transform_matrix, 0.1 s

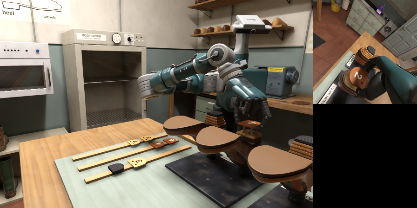R 516 -132 1015, 1 1 -100, 79 61 1, 52, tips 16 13 124, 24 79 125, 7 80 125, -10 43 56, -22 42 52. Base. Camera 1098 -396 1208, -97 -3 -23, -3 100 1
matrix: -0.612 0.791 0.009 0.516 0.791 0.612 0.010 -0.132 0.003 0.013 -1.000 1.015; gripper: 0.052; thumb: 0.016 0.013 0.124; index: 0.024 0.079 0.125; middle: 0.007 0.080 0.125; ring: -0.010 0.043 0.056; little: -0.022 0.042 0.052
base: 0.000 0.000 0.000

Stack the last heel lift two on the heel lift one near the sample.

matrix: -0.612 0.791 0.008 0.516 0.791 0.612 0.010 -0.132 0.003 0.013 -1.000 1.015; gripper: 0.037; thumb: 0.015 0.022 0.124; index: 0.024 0.075 0.125; middle: 0.006 0.077 0.125; ring: -0.010 0.042 0.057; little: -0.021 0.042 0.052
